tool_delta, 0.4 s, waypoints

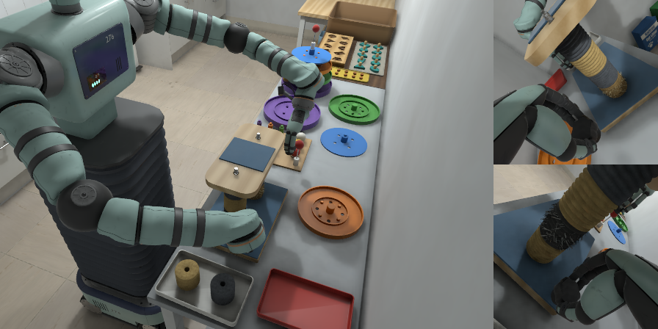R 40 713 501, 0 100 0, 37 0 93, 28, tips 12 20 104, 18 62 105, 4 60 105. L 159 640 805, -1 100 -1, 28 1 96, 29, tips 13 -17 105, 18 -59 105, 3 -59 105. Base. Camera 787, 3 67 74, 100 -4 0

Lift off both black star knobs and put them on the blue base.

R499517525500500500485t503520494i499485496m500494498 L500445571499500512485t502479495i499511497m501507498 B500500500
